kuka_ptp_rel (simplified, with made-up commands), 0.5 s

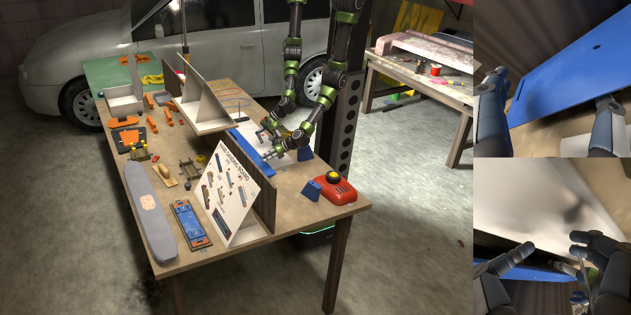R joints -56 11 55 -52 -62 -45, 427 137 23, 31 31 -90, -71 70 0, 48, tips 0 -33 130, 12 32 131, -12 32 131. L joints 22 0 53 77 -41 -45, 559 297 51, 97 11 -21, -6 -76 -65, 126, tips 0 75 145, 12 -74 146, -12 -74 147. Torso joints 838. Base. Camera 1313 1790 1154, -33 -77 -54, -92 40 -1

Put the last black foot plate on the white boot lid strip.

R: GRIP(48.2)
L: PTP_REL {A1 -1.86, A2 0.99, A3 -1.58, A4 1.49, A5 1.55, A6 -0.44}
L: GRIP(125.5)
